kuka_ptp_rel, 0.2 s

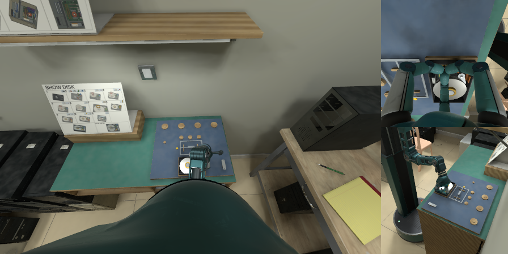R joints -1 -4 114 -14 -72 -158, 414 -20 901, 0 0 -100, -93 36 0, 4, tips 0 -11 136, 9 5 136, -9 5 136. Torso joints 788. Base. Head 7 54. Camera 103 9 1673, 58 7 -81, 12 -99 0

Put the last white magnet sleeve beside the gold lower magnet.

GRIP(1.8)
SET_index({index_x 1.2, index_y 0.8, index_z 1.1})
SET_middle({middle_x -1.2, middle_y 0.8, middle_z 1.3})
